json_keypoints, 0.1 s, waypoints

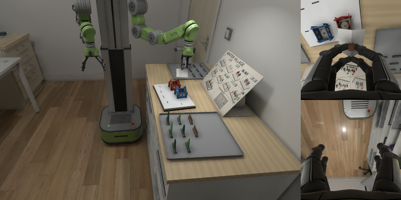R 367 -125 1006, 0 0 -100, 0 100 0, 126, tips 18 -74 147, 18 74 147, -18 74 147, -18 -74 147. L 451 499 1036, -1 0 -100, -99 13 1, 8, tips 19 13 146, 18 -11 146, -18 -4 144, -18 7 144. Base. Camera 1531 128 1524, -82 10 -57, 11 99 3
{"right": {"points": [367.2, -124.6, 1126.2, 367.0, -197.8, 1006.3, 367.0, -51.7, 1006.2], "thumb": [18.4, -73.8, 146.7], "index": [18.4, 73.6, 146.7], "middle": [-18.4, 73.6, 146.7], "ring": [-18.4, -73.6, 146.7]}, "left": {"points": [451.7, 498.9, 1156.1, 436.7, 500.7, 1036.2, 464.5, 497.0, 1036.0], "thumb": [18.6, 12.6, 146.0], "index": [18.4, -11.4, 146.4], "middle": [-18.4, -3.9, 143.6], "ring": [-18.4, 6.6, 144.0]}, "base": [0.0, 0.0, 0.000]}

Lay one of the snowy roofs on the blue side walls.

{"right": {"points": [367.1, -125.0, 1126.1, 367.0, -198.0, 1006.1, 367.0, -51.9, 1006.1]}, "left": {"points": [542.1, 479.5, 1150.3, 532.4, 479.7, 1030.3, 552.4, 479.1, 1030.3], "thumb": [18.6, -5.9, 137.0], "index": [18.4, 13.6, 133.5], "middle": [-18.4, 13.7, 133.9], "ring": [-18.4, -11.5, 134.7]}, "base": [-0.3, 0.0, 0.000]}
